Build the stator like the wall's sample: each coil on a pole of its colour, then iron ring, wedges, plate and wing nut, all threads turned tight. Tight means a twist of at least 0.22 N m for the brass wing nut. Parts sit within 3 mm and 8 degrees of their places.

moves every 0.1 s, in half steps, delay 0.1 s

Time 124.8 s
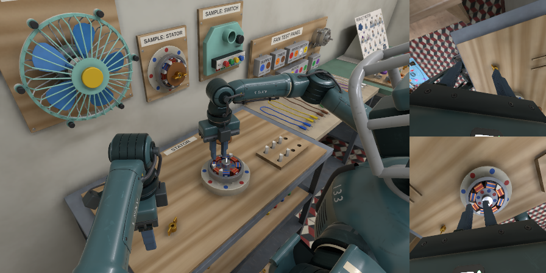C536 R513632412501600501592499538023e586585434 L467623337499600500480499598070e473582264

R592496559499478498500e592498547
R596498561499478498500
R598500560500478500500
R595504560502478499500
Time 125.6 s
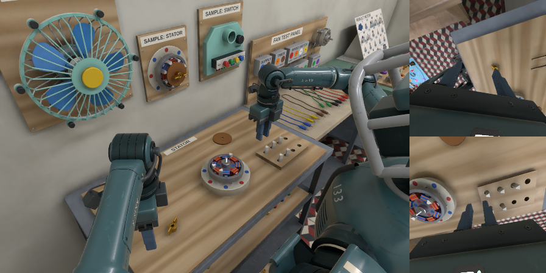C536 R552638437501600500576499565023e625592447 L468623337499600500480499598070e473582264

R516560510e521522504
R507546502e507516502
R501532502
R500516500
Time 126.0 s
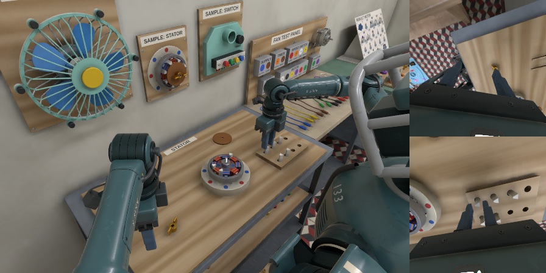C536 R555649438502600501575498566023e628596448 L467623337499600500480499598070e473582264

hold
hold
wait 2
R500500500500500500477
hold
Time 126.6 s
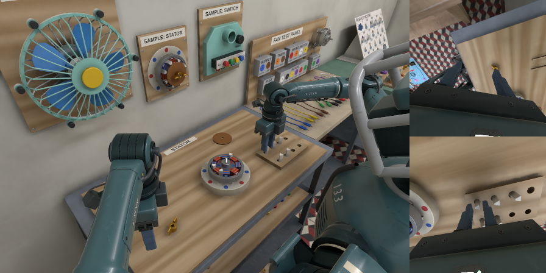C536 R555649438502600501575498566023e628596448 L467623337499600500480499598070e473582264

hold
hold
hold
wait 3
R500488500
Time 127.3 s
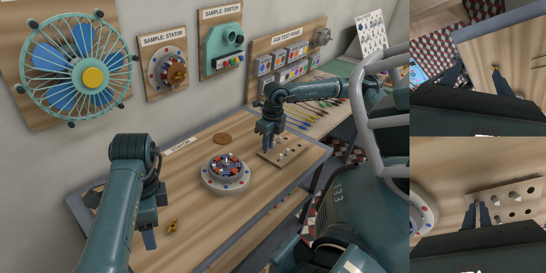C536 R555649438502600501575498566010e628596448 L467623337499600500480499598070e473582264

R497476500
R491468495500502500500
R482466484500506500500
R463464471500514500500
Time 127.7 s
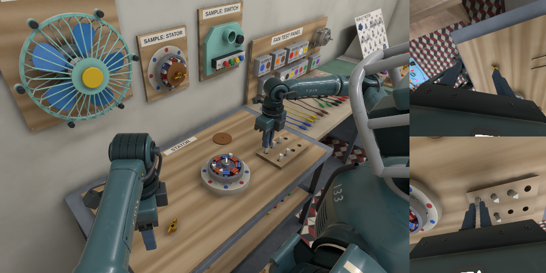C536 R553644437502600501576498565010e625593447 L467623337499600500480499598070e473582264

R446464456500522500500
R432464445500528500500
R425460440498530501500e416466478
R428460443498528501500e422464473
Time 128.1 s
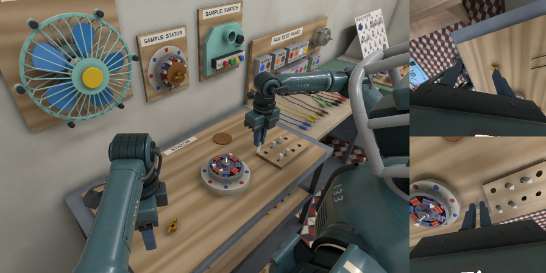C536 R540636427502600501586498551010e609587444 L467623338499600500480499598070e473582264

R436466449500524500500
R453476461500520500500
R469488474500514503500
R483502485
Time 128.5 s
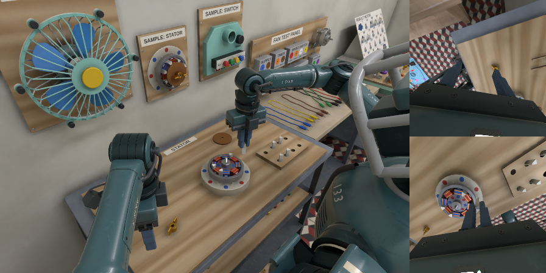C536 R527629417501600501594499534010e597583439 L467623337499600500480499598070e473582264

R493512495500502500500
R500512500
hold
R500500500
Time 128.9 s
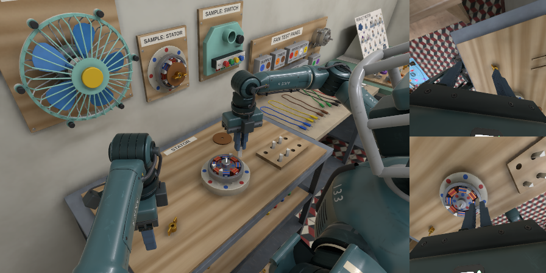C536 R527631416501600501594499533010e596583439 L467623337499600500480499598070e473582264

hold
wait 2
R498506494
R497512490
R498514491
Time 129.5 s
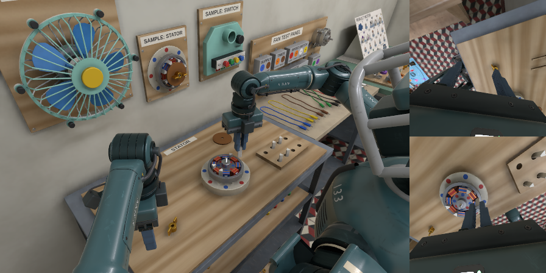C536 R526632415501600501594499533010e596584439 L467623337499600500480499598070e473582264

R497514497
R496512498
R496510498
R497512500
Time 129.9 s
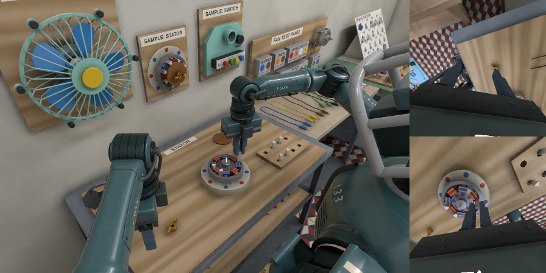C536 R525634414501600501594499533010e595585439 L467623337499600500480499598070e473582264

R497516500
R500522500
R500526500
R500526500
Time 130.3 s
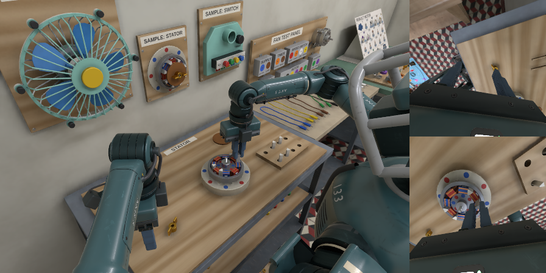C536 R525638414501600501594498533010e594587439 L467623337499600500480499598070e473582264

R500520500
R500510500
hold
hold
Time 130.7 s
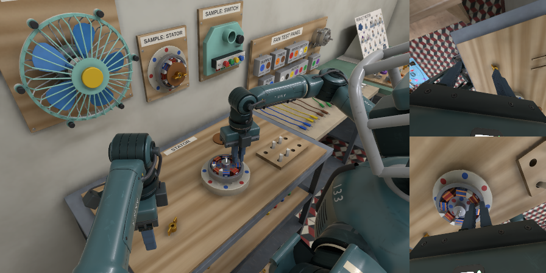C536 R525642414501600501594499533010e594589440 L467623337499600500480499598070e473582264

R500502500500500500513
hold
hold
hold
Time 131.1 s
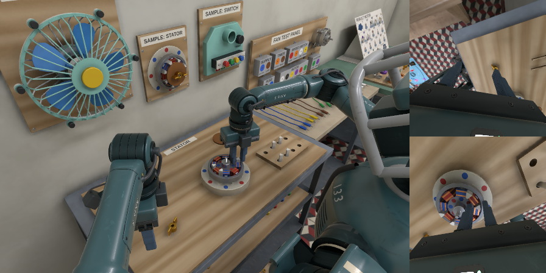C536 R525642414501600501594499533023e594589440 L467623337499600500480499598070e473582264

hold
hold
R501490502
R504480502
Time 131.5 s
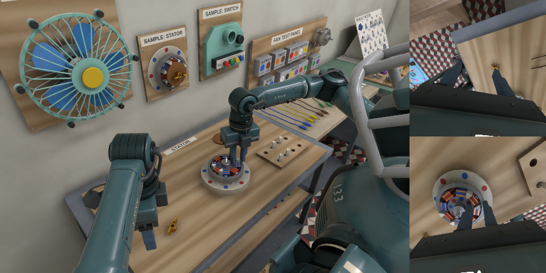C536 R525641414501600501594499533023e595588440 L467623337499600500480499598070e473582264

R515478506500498500500
R531486513500492500500
R553492524500486500500
R575496532500482500500
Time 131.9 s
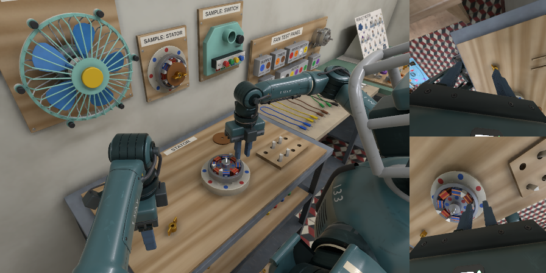C536 R534638418501600501592499540023e602587442 L467623337499600500480499598070e473582264

R594498540500478500500e597504524
R602500543500476500500e608506518
R606498545499474498500e613512512
R603500545499474498500e608518503
